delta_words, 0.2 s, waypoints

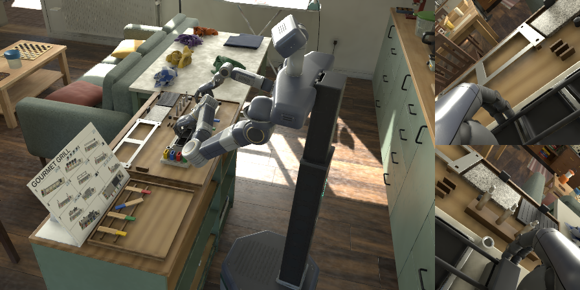R -43 1072 1923, 0 100 0, -96 0 27, 55, tips 15 11 124, 24 82 126, 7 82 125, -10 43 56, -22 41 51. L -127 1076 1611, -3 100 1, 96 3 -26, 47, tips 15 -14 125, 24 -77 126, 6 -77 125, -10 -43 56, -22 -41 51. Base. Camera 1154, 2 58 82, 100 -3 0

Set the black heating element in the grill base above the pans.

R up 1 tipaway 0 open 11t500495500i500506500m500506500r500500504l501497503 L right 0 open 17t500509500i500489500m500490500r500504503l501503503 B500500500
